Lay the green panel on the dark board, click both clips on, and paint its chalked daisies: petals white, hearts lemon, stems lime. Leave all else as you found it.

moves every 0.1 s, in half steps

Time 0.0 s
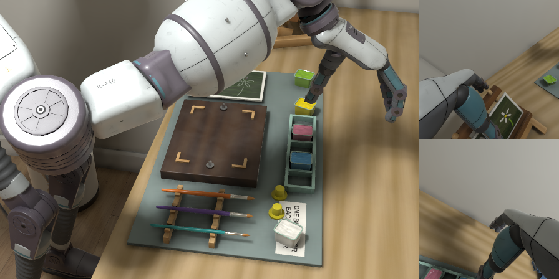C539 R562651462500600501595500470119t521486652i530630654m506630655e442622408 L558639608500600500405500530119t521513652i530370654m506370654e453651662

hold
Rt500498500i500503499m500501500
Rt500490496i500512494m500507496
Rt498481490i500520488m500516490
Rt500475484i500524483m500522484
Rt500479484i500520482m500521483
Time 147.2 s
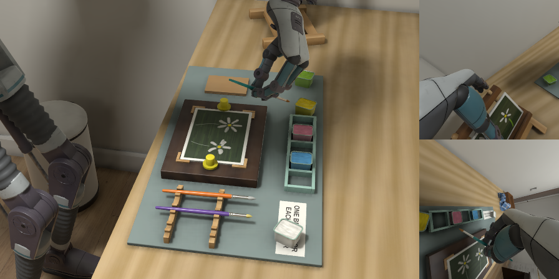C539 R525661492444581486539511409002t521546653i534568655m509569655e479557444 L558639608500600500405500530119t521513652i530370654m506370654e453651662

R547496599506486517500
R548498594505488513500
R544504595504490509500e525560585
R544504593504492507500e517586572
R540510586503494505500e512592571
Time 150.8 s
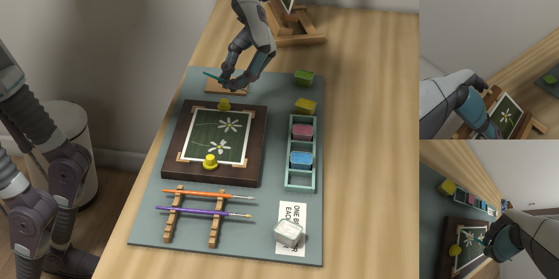C539 R506663498444576468558508419002t521546653i534568655m510568655e482559451 L558639608500600500405500530119t521513652i530370654m506370654e453651662

R425504432493494497500
R433510440493496497500
R443516450494496499500
R458524466496496499500
R473526477496496499500t503515495
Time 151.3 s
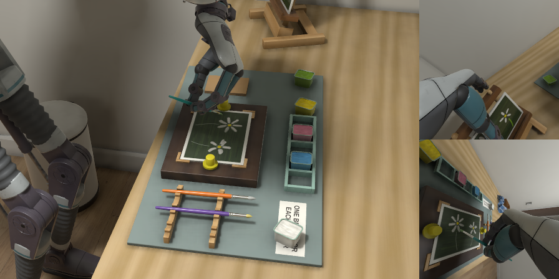C539 R491667485448576462562503421002t521546653i534568655m510568655e477557438 L558639608500600500405500530119t521513652i530370654m506370654e453651662

R485522487496496499500
R493514493
hold
hold
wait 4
R498502500
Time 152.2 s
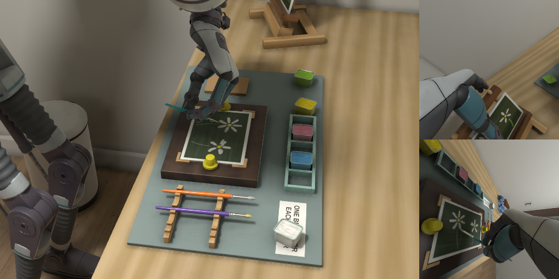C539 R490670483449576460563501422001t521546653i534568655m510568655e477559438 L558639608500600500405500530119t521513652i530370654m506370654e453651662

R496506499
R496508499
R496508501
R492506502
R484502501
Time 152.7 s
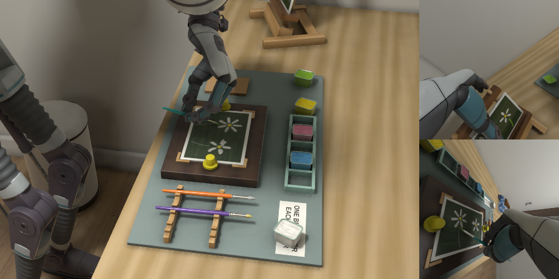C539 R488671483449576460563501422001t521546653i534568655m510568655e477560438 L558639608500600500405500530119t521513652i530370654m506370654e453651662

R480500500
R480500500
R480502500
R482500500500500500500
R481500498
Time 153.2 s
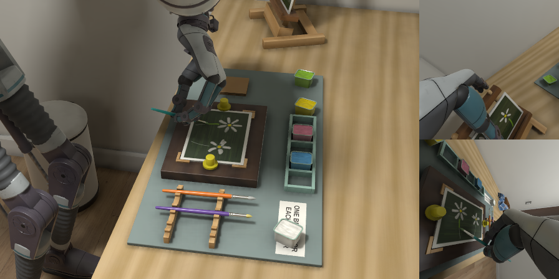C539 R483671483449576460563501422001t521546653i534568655m510568655e476560437 L558639608500600500405500530119t521513652i530370654m506370654e453651662

R481500498
R481502498
R481500498
R481500498
R483498497
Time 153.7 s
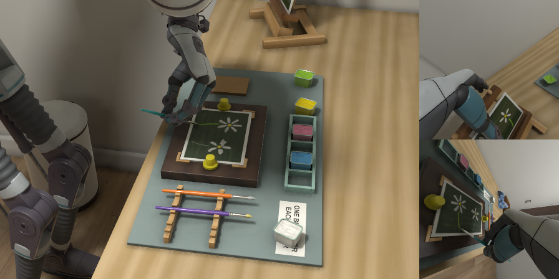C539 R478671483449576460563501422001t521546653i534568655m510568655e476561435 L558639608500600500405500530119t521513652i530370654m506370654e453651662

R489494498
R499488496
R510486480
R518490458
R521496445
